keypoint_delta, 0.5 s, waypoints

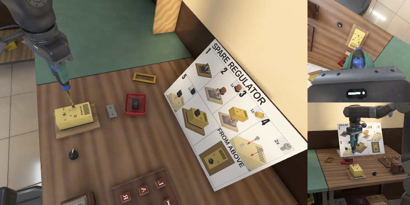R -214 394 355, 0 100 0, -80 0 60, 32. Camera 1363, 10 81 58, 99 -12 0

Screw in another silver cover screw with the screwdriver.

R500501500450501489551500509
